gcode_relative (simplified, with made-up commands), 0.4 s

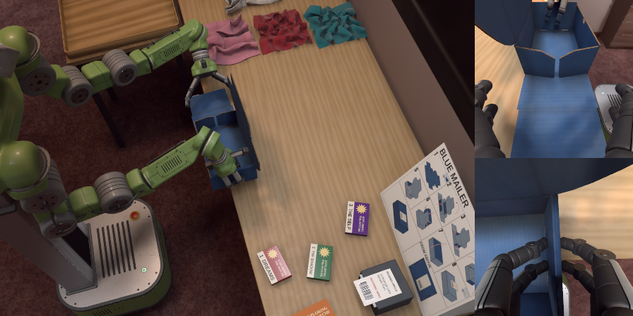R 594 -113 813, 26 0 -96, -1 -100 0, 11, tips 18 -13 145, 18 14 144, -18 16 143, -18 -14 144. L 587 205 817, -1 -85 -53, -100 1 0, 126, tips 19 89 137, 18 -89 137, -18 -89 137, -18 89 137. Base. Camera 529 -974 2398, 5 50 -86, 97 -24 -9

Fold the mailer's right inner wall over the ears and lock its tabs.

T1 G91 G1 X-0.3 Y0.0 Z-7.3 A0.0 B0.0 C0.0 S0.6
T1 M100 (thumb) -0.5 -5.1 3.3
T1 M100 (index) 0.0 7.1 5.0
T1 M100 (middle) 0.0 8.1 3.6
T1 M100 (ring) 0.0 -6.5 3.0
T2 G91 G1 X0.0 Y0.0 Z0.0 A0.0 B0.0 C0.0 S125.8
